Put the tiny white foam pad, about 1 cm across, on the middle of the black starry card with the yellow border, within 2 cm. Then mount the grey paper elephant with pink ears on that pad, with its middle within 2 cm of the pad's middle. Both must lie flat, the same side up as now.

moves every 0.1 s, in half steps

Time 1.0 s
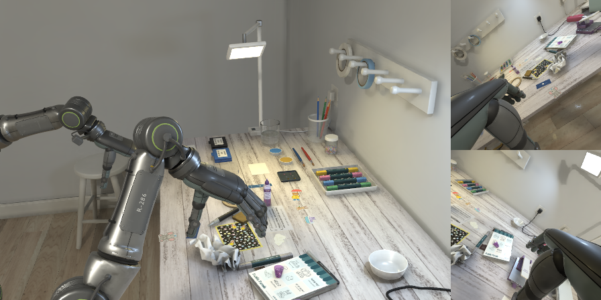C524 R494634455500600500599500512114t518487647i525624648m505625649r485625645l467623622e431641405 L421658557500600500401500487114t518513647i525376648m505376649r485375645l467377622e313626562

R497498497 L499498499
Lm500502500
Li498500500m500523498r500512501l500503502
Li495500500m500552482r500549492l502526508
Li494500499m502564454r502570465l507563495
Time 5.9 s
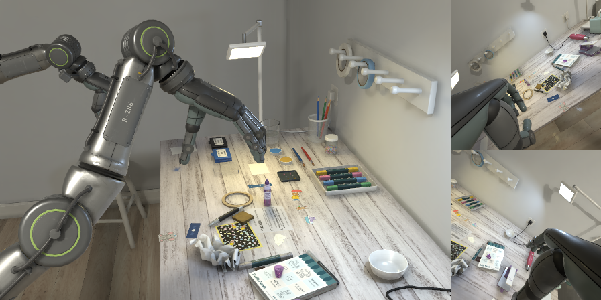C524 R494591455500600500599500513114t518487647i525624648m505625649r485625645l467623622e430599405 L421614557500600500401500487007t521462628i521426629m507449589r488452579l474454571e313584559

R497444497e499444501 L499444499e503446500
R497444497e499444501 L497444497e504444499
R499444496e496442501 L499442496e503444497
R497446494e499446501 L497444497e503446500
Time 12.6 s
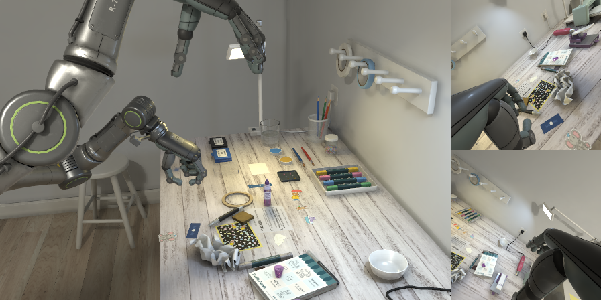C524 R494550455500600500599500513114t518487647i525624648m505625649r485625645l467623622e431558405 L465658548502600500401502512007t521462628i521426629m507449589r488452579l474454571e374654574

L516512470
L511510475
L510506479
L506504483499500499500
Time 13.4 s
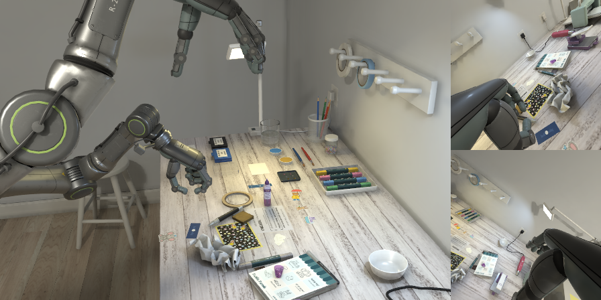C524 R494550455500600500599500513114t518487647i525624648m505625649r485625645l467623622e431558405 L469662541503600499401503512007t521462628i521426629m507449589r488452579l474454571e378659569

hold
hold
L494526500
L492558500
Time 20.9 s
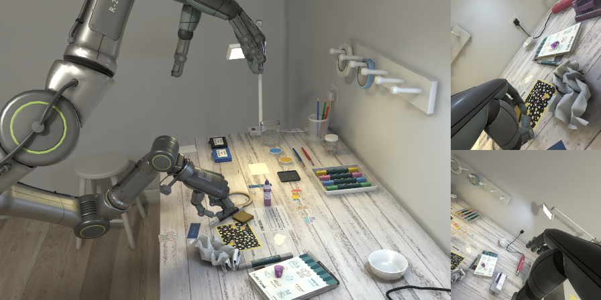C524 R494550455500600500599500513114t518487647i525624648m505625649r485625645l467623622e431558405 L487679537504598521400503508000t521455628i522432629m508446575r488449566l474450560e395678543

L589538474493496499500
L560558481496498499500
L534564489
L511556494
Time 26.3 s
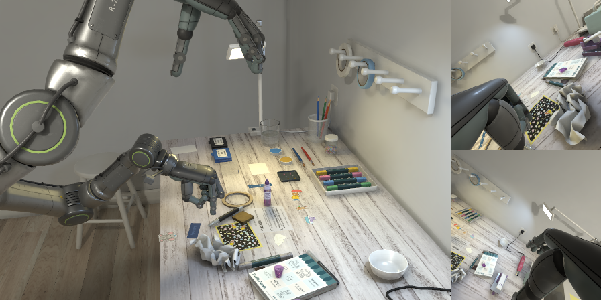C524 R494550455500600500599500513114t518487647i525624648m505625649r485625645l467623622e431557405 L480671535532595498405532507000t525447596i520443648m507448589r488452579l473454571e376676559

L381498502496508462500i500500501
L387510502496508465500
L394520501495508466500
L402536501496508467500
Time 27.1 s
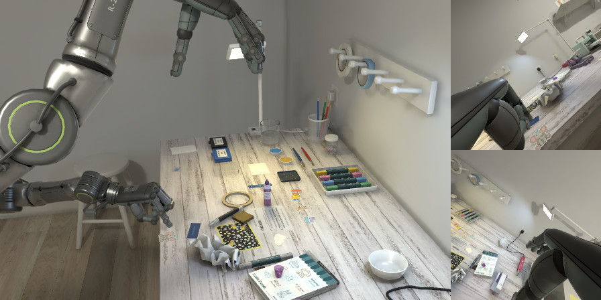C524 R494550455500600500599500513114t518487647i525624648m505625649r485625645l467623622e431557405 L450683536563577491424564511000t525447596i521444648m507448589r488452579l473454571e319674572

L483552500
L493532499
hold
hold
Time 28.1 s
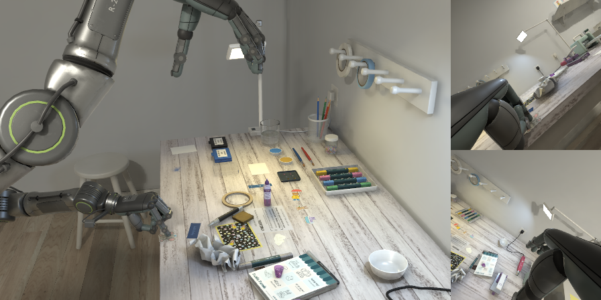C524 R494550455500600500599500513114t518487647i525624648m505625649r485625645l467623622e431558405 L449689537564576490424565511000t525447596i521444648m507448589r488452579l473454571e315679567

L499508499
L499508499
L499496499
hold
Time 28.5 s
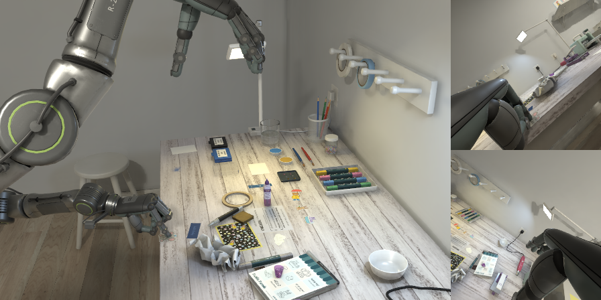C524 R494550455500600500599500513114t518487647i525624648m505625649r485625645l467623622e431558405 L449690536564576490425565511000t525447596i521444648m507448589r488452579l473454571e314680566

hold
hold
Li499498501
hold
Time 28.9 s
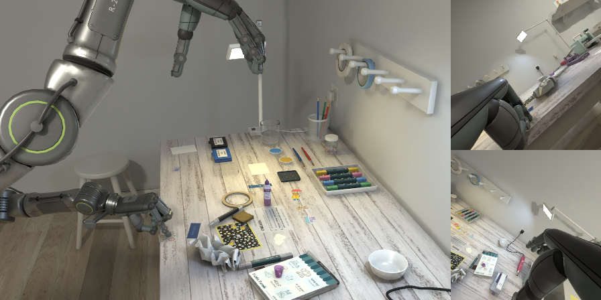C524 R494550455500600500599500513114t518487647i525624648m505625649r485625645l467623622e431558405 L449690537564576490424565511000t525447596i521444648m507448589r488452579l473454571e315680567

L497498497
L492498497
L484498496i500501500
L479498496501502501500
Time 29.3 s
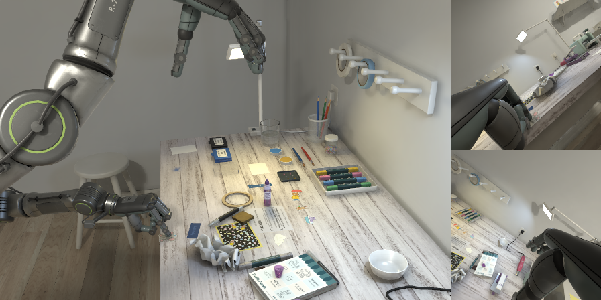C524 R494550455500600500599500513114t518487647i525624648m505625649r485625645l467623622e431558405 L449690536564576490424564511000t525447596i520442649m507448589r488452579l473454571e314679567

L479498496i500501500
Li500501500
L493498499
hold
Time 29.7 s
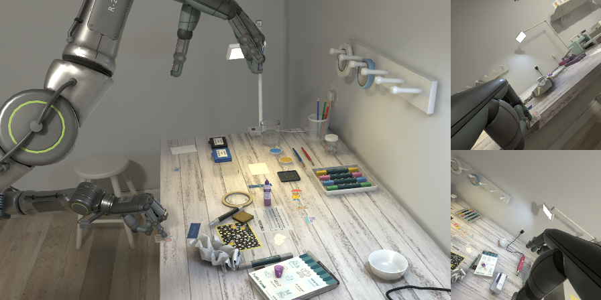C524 R494550455500600500599500513114t518487647i525624648m505625649r485625645l467623622e431558405 L446690536563577490424564512000t525447596i520442648m507448589r488452579l473454571e311677568

hold
L496498499i500501500
L494498497
hold
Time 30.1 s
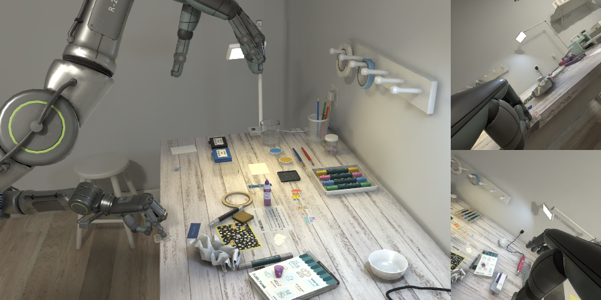C524 R494550455500600500599500513114t518487647i525624648m505625649r485625645l467623622e431558405 L445690536563577490424564512000t525447596i520442648m507448589r488452579l473454571e311677568

L500496497
L503490497
L503484497
L500474497i500501499
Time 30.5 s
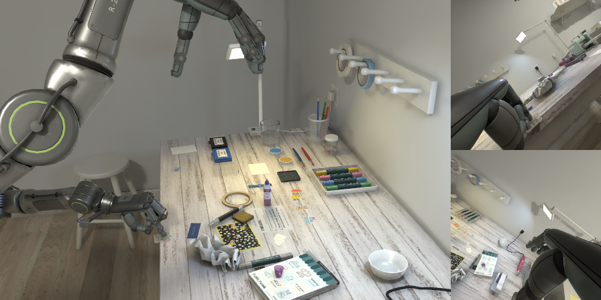C524 R494550455500600500599500513114t518487647i525624648m505625649r485625645l467623622e431558405 L446689536563577490424564512000t525447596i520443648m507448589r488452579l473454571e312677569

L494466497i500499500
L483460497i500499500
L467460496i500502500
L452466494
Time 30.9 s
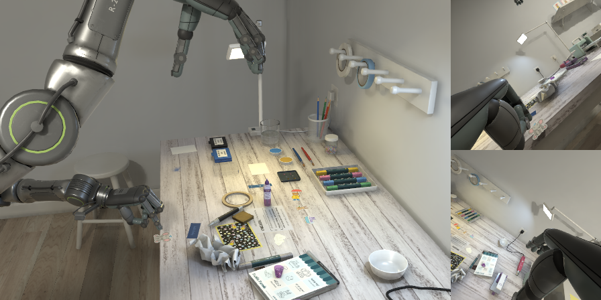C524 R494550455500600500599500513114t518487647i525624648m505625649r485625645l467623622e431558405 L443682536563577490424564512000t525447596i521444648m507448589r488452579l473454571e311669574

L446474491i500501500
L460484491i500498501
hold
L494496497
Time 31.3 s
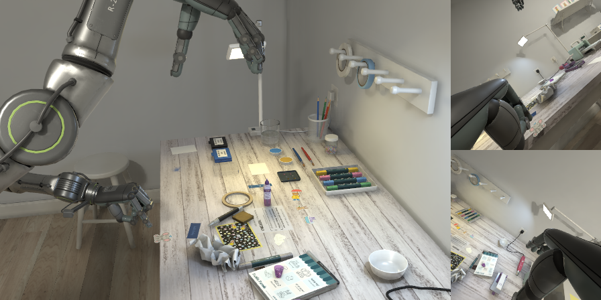C524 R494550455500600500599500513114t518487647i525624648m505625649r485625645l467623622e431558405 L437680535563577490424564512000t525447596i521443648m507448589r488452579l473454571e305659578

hold
hold
hold
Lt499500509i498490503
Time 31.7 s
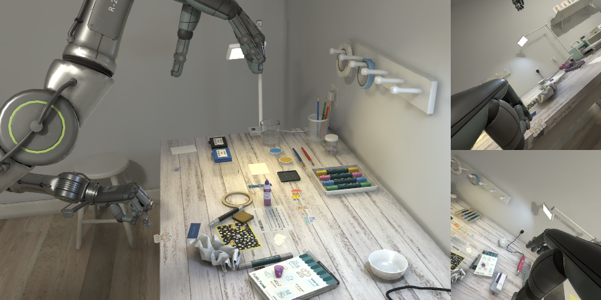C524 R494550455500600500599500513114t518487647i525624648m505625649r485625645l467623622e431558405 L437680535563577490424564512000t525447596i521443648m507448589r488452579l473454571e305659578

Lt498509533i497469505
Lt495536550i497453504l501500500
Lt495557541i499444498
Lt496555519i500459495l501500500
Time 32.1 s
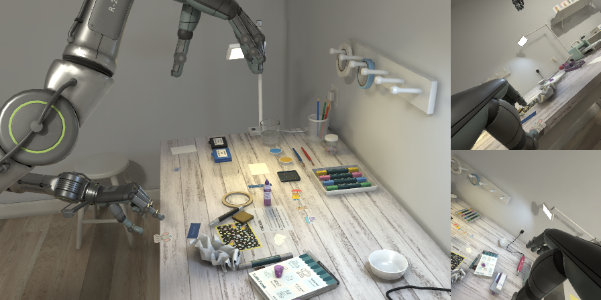C524 R494550455500600500599500513114t518487647i525624648m505625649r485625645l467623622e431558405 L437680535563577490424564512053t520490649i518390652m507448589r488452579l474454571e305659578

Lt498530503i500477495
Lt499513498
Lt499505498
L497498500499498499500t499498500i500501500
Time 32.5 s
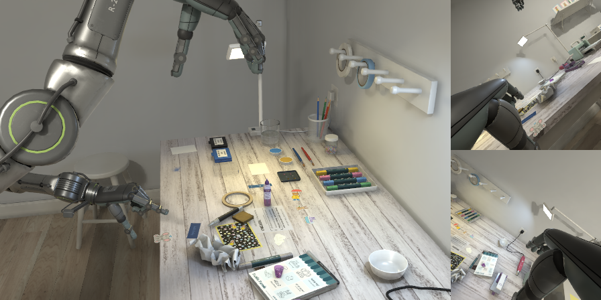C524 R494550455500600500599500513114t518487647i525624648m505625649r485625645l467623622e431558405 L437680535563577490424564512082t518511647i518376648m507448589r488452579l474454571e305659578

L497510500493496496500t500493500i500505501
L497524500486494491500t500489501i500508501
L497534500482492490500t500489500i500509501
L499534501480490489500t500489500i500510500
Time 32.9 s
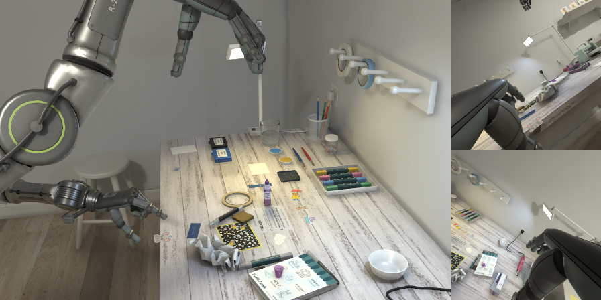C524 R494550455500600500599500513114t518487647i525624648m505625649r485625645l467623622e431558405 L437684535567573486427568504064t518499648i518386649m507448589r488452579l474454571e302666573

L501530501483490489500t500489500i500510500
L503528500483492489500t500489500i500510500
L506526500487494493500t500489500i500510500
L507522501492496494500t500489500i500511500
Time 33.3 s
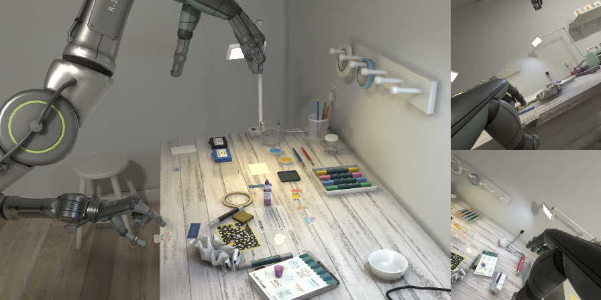C524 R494550455500600500599500513114t518487647i525624648m505625649r485625645l467623622e431558405 L438689535571568483430572494046t518487648i518398649m507448589r488452579l474454571e299677565

L510514501t500490500i500511500
L513510501t500491500i500511500
L516502502t500491500i500511500
L516498502t500491500i500511500
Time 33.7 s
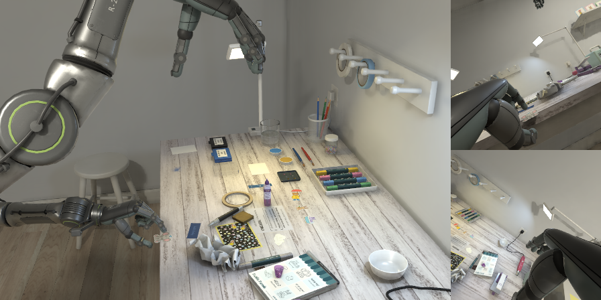C524 R494550455500600500599500513114t518487647i525624648m505625649r485625645l467623622e431558405 L441691536572567482432572492026t518474648i518413649m507448589r488452579l474454571e301682561

L513496501t500491500i500511500
L510496499t501494499i501508499m500500499r500500499l501499499
L507494499t500501500i500501500m501500500r501500500l501499500
L506494500t499500500i499501500m501500500r501500500
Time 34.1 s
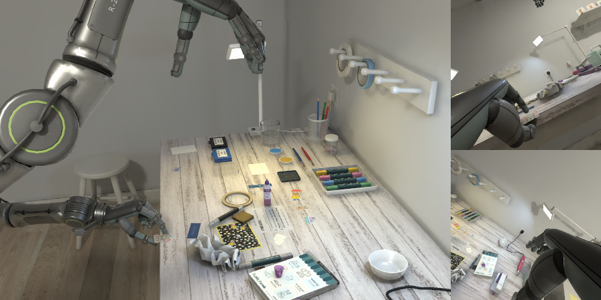C524 R494550455500600500599500513114t518487647i525624648m505625649r485625645l467623622e431558405 L443691536572567482431572492016t518468648i519421649m508448588r489452578l475453570e303683561

Lt500497499i500504499m500499500r500500499
Lt501483495i502517495m499500497r499500497l500500498
Lt500499500i500501500m499500500r499500500l500500501
Lt500496500i500503500m500501500r499500500l500500499
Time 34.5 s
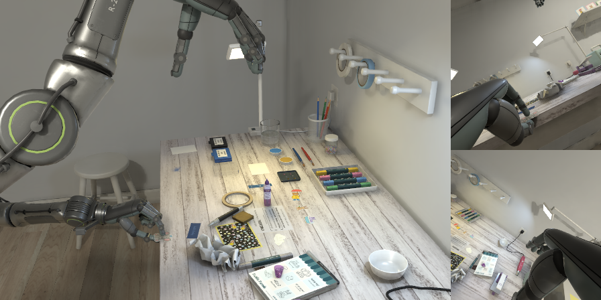C524 R494550455500600500599500513114t518487647i525624648m505625649r485625645l467623622e431558405 L443691536572567482431572492004t518461646i519428647m507448587r488452577l475453570e304683562

Lt499509503i498491503m500500502r500500502l500500501
Lt500504501
Lt500504501
Lt500498500i500502500
L497494497t500495500i500505500
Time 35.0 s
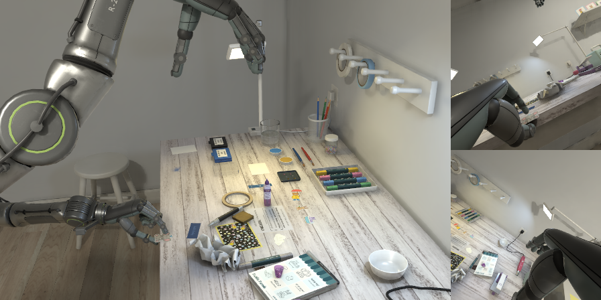C524 R494550455500600500599500513114t518487647i525624648m505625649r485625645l467623622e431558405 L443691536572567483431572492012t518465648i518423649m507448588r488452579l474453571e304683562

L494492497
L494490497t500496500i500505500
L494492497t500497500i501505500
L494492497t500497500i501505500
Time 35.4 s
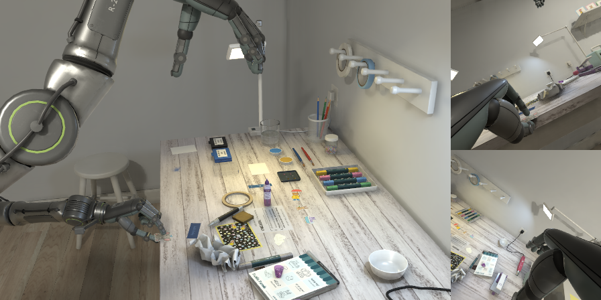C524 R494550455500600500599500513114t518487647i525624648m505625649r485625645l467623622e431558405 L443690536572567483431572492003t518460648i519430649m507448588r488452579l474453571e303682562

L493492499t500497500i501505500
Lt500496500i500505500
L493494499t500496500i500505500
L494496497t500496500i501505500
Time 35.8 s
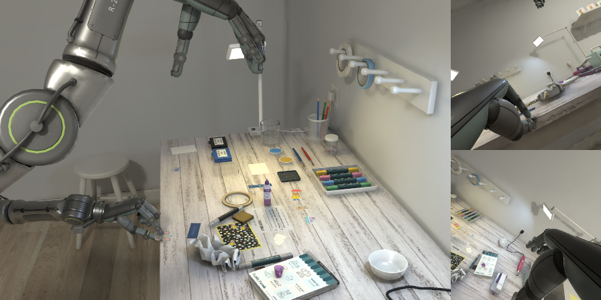C524 R494550455500600500599500513114t518487647i525624648m505625649r485625645l467623622e431558405 L442690536572567482431572492000t518456648i519435650m507448588r488452579l474453571e303681563

L494496497t500499500i501503499
L496496499t500495498i501507497m500500499r500500499l501500499
L496494499t501490496i502512495m500500496r500500496l501500497
L496492499t502485494i502510495
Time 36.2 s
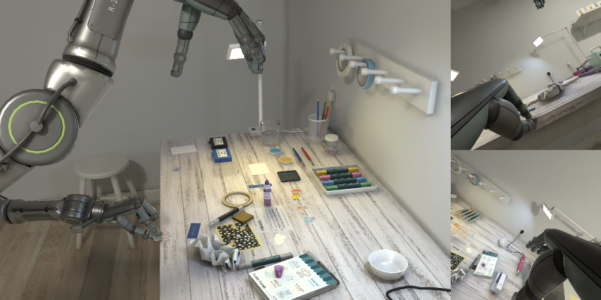C524 R494550455500600500599500513114t518487647i525624648m505625649r485625645l467623622e431558405 L441689536573567483432573493000t518457648i520440649m507448587r488452577l475453570e302681563

L499490499m500500496r500500496l501499497
L499484499503500503500m500500496r500500497l501499497
L501472499507502504500t501490497i501512495m500500496r500500497
L503458497514506509500m500500496r500499497l500500497
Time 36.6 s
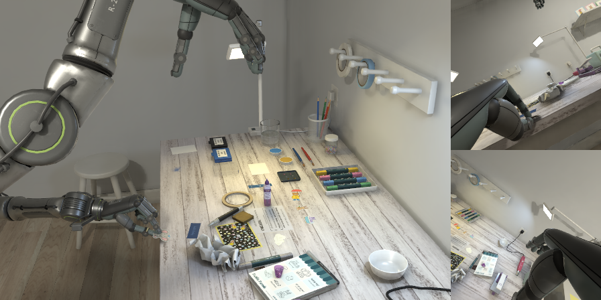C524 R494550455500600500599500513114t518487647i525624648m505625649r485625645l467623622e431558405 L441688536572567483431572493000t518452646i521438649m507448582r488452573l475452566e303678565

L506446497521510513500m500500496r500499497l500500497
L509438497525512517500
L507442496525512514500i502510496m500500497r500499497l500499497
L504460496518508510500m500499497r500499497
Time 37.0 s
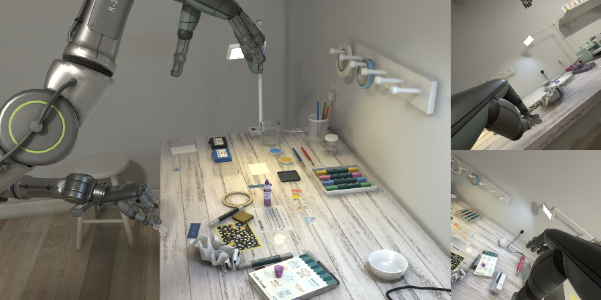C524 R494550455500600500599500513114t518487647i525624648m505625649r485625645l467623622e431558405 L443678536565575489425566508000t518452646i520439648m507448577r488451570l475452562e310664576

L500480497
Lt502491497m500499498r499499498l500499499
hold
hold
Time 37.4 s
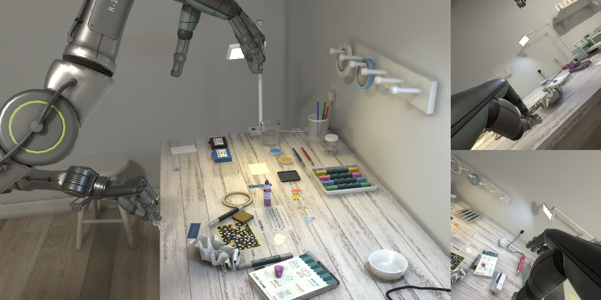C524 R494550455500600500599500513114t518487647i525624648m505625649r485625645l467623622e431558405 L443676536563577491424564511000t518452646i520439648m507447575r488450567l474450560e312660579

L520476503499502499500r500498499
L547458507497504497500
L582448512496508496500
L605456512494508494500
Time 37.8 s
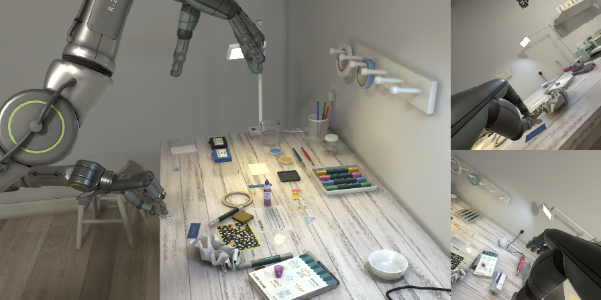C524 R494550455500600500599500512114t518487647i525624648m505625649r485625645l467623622e431558405 L448672537564576489425565512000t518452646i520439648m507447575r488449566l474450560e319660580

L620474508493510493500
L626490499493510493500
L627510495493510493500
L625524489496508493500
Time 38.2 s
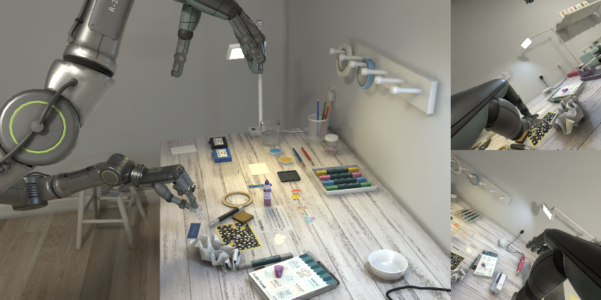C524 R494550455500600500599500513114t518487647i525624648m505625649r485625645l467623622e431558405 L472668538565573481428568514000t518452646i520439648m507447575r488449566l474450560e341674572

L619540487496508493500
L609550485497506494500
L589558485497504497500
L568558486
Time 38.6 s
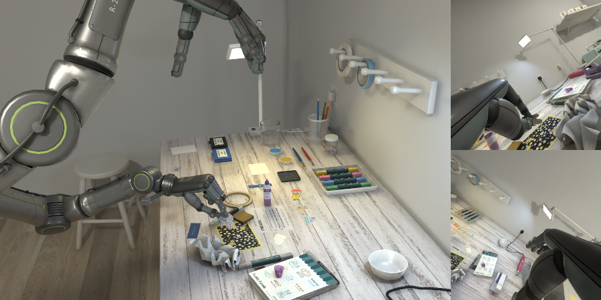C524 R494550455500600500599500513114t518487647i525624648m505625649r485625645l467623622e431558405 L490675535566571476431570515000t518452646i520439648m507447575r488449566l474450560e360686558

L542550489
L524540493
L510522496
hold
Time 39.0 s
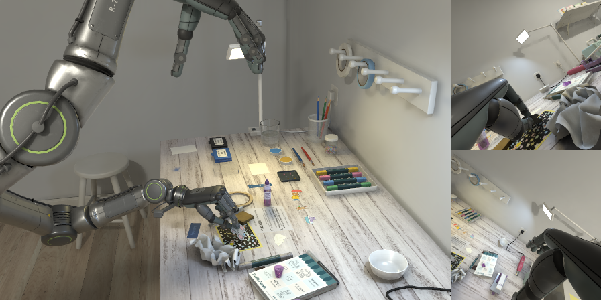C524 R494550455500600500599500513114t518487647i525624648m505625649r485625645l467623622e431558405 L498684534566571475431571515000t518452646i520439648m507447575r488449566l474450560e365690552

hold
hold
hold
hold
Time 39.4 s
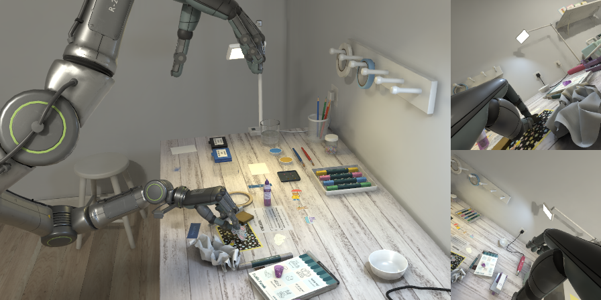C524 R494550455500600500599500513114t518487647i525624648m505625649r485625645l467623622e431558405 L498685534567571476431571515000t519452646i520439648m507447575r488449566l474450560e365690552

hold
Lt502494499i501506498
L500498497t500499500i500501500
Lt500501500i500499500
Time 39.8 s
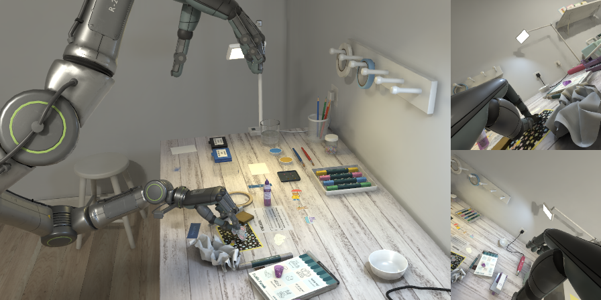C524 R494550455500600500599500513114t518487647i525624648m505625649r485625645l467623622e431558405 L498685534567571476431570515000t519453647i520438649m507447575r488449566l474450560e365690551

hold
Lt500501499i500499499
hold
Lt500504500i499496500
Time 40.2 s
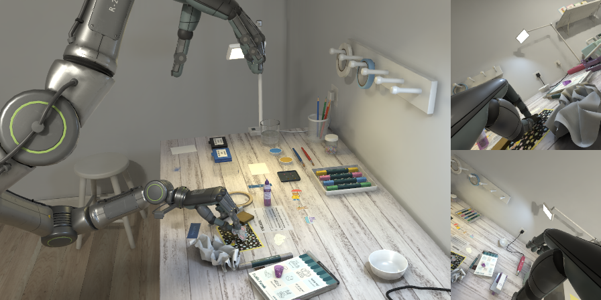C524 R494550455500600500599500513114t518487647i525624648m505625649r485625645l467623622e431558405 L498685534566571476431570515000t518455647i520437648m507447575r488449566l474450560e365690551

Lt500507501i499491501m500500502r500501502l500501502
Lt500507501i499491501m500502508r500503508l501502507
Lt500504501i499494501m500501506r500502505l501502505
L500496497t500501501i499497500m500501509r500502508l501502507
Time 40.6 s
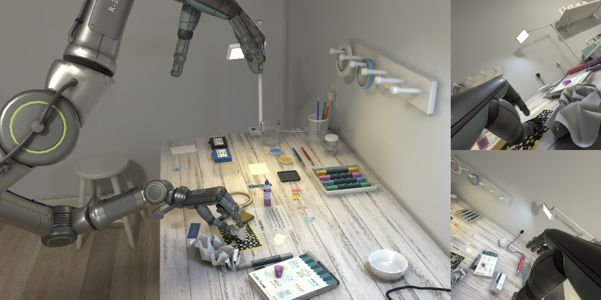C524 R494550455500600500599500513114t518487647i525624648m505625649r485625645l467623622e431558405 L498685534566571476431570515006t518462647i519428649m507448581r488451572l474452566e365690551

L500494497i499499500m500500506r500501506l501501505
L503488497m500500506
L503484497
L506480497m500500502r500500501
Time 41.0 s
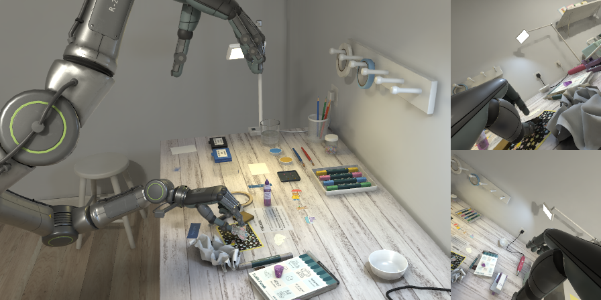C524 R494550455500600500599500513114t518487647i525624648m505625649r485625645l467623622e431558405 L499683533567571476431571515006t518462648i518427649m508448587r488452578l475453570e366689552

L504478496
L504472496
L504468496
L503464497
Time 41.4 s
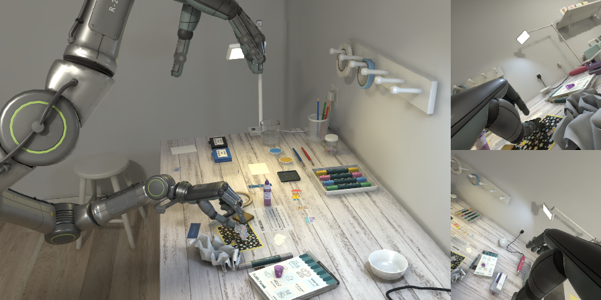C524 R494550455500600500599500513114t518487647i525624648m505625649r485625645l467623622e431558405 L500680533566571476431570515006t518461648i518427649m508448588r488452578l475453571e367688552

L503462497
L501464499
L500464497
L500470497
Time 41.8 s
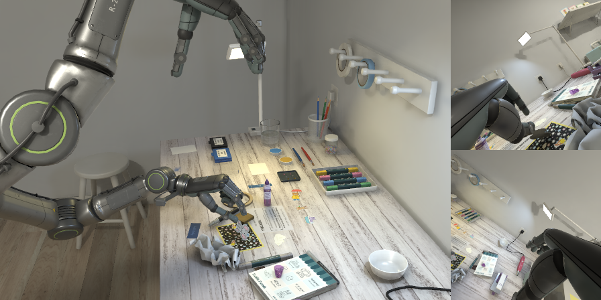C524 R494550455500600500599500513114t518487647i525624648m505625649r485625645l467623622e431558405 L501674533566571476431570515006t518461648i518427649m508448588r488452578l475453571e369685554

L499478496
hold
hold
hold
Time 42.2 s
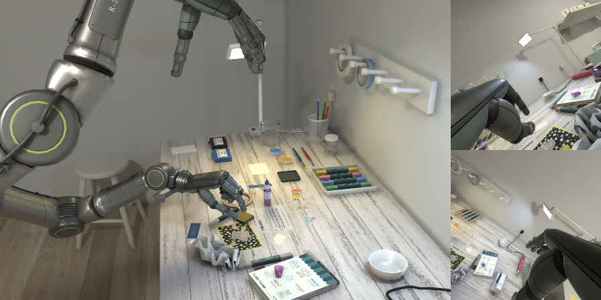C524 R494550455500600500599500513114t518487647i525624648m505625649r485625645l467623622e431558405 L501671533566571476431570515006t518461648i518427649m508448588r488452578l475453571e370684555

hold
hold
hold
Lt506497500i500495501m500500502
Lt535482495i498469501m499497522r500501510l500500502
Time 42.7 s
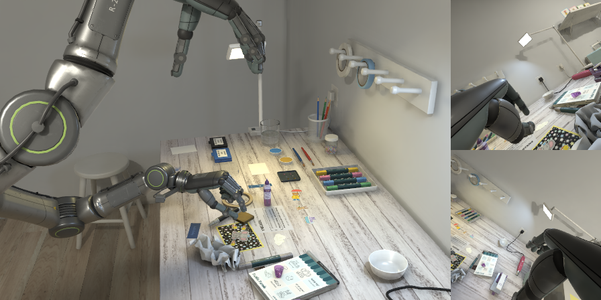C524 R494550455500600500599500513114t518487647i525624648m505625649r485625645l467623622e431558405 L501672533566571476431570515006t519461648i518426649m508448589r488452578l475453571e370684555

Lt555461479i501435490m496459557r498486545l499500519
Lt552443460i512416470m493396547r492433563l490471549
Lt521437449i513436467m495377509r491382530l479421542
Lt494451459i510471480m502411476r493392493l476405511
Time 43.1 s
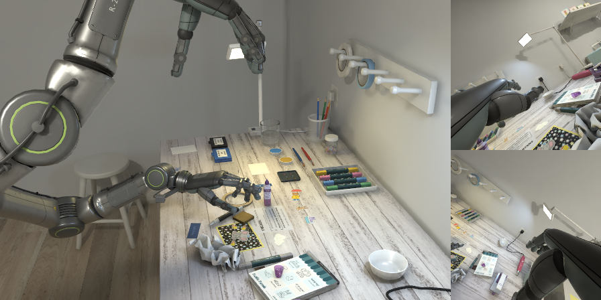C524 R494550455500600500599500513114t518487647i525624648m505625649r485625645l467623622e431558405 L501672533566571476431570515040t582405611i527341627m501354646r481389645l467425621e370684555

Lt487474479i505489490m504475486r499451483l483436487
Li500501502m503499499r501489491l495478486
Lt498509508i493528522m500529517r501511508l499497496
Lt492527515i488569535m500588513r502556518l504526514
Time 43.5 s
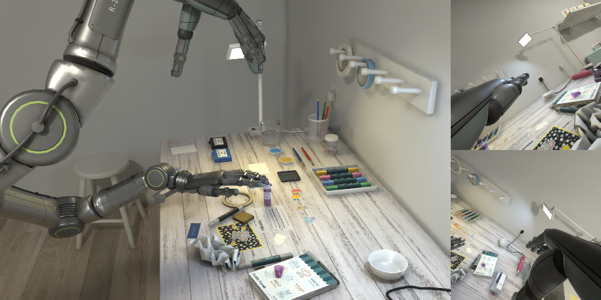C524 R494550455500600500599500513114t518487647i525624648m505625649r485625645l467623622e431558405 L501672533566571476431570515027t569380593i529339626m505331634r480338626l450361608e370684555

Lt479543513i492597525m502611477r506605492l516574507
Lt464553500i497577508m503587445r508600449l521588475
Lt467543492i500542497m503537451r507555438l516562451
Lt478527491l509521460
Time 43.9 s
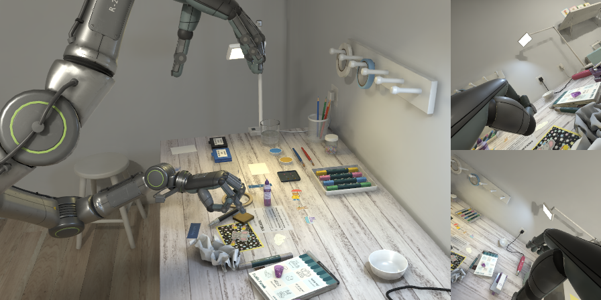C524 R494550455500600500599500513114t518487647i525624648m505625649r485625645l467623622e431558405 L501672533566571476431570515000t536435601i520435650m507446597r488452591l470452590e370684555

Lt491508494i500504499m500502492r500501489l504502482
L499498499t496504498i500502500m500501497r500500496l501500494
L497512500503498503500m500501497
L494534500507496507500t498503500i501505499m500500498
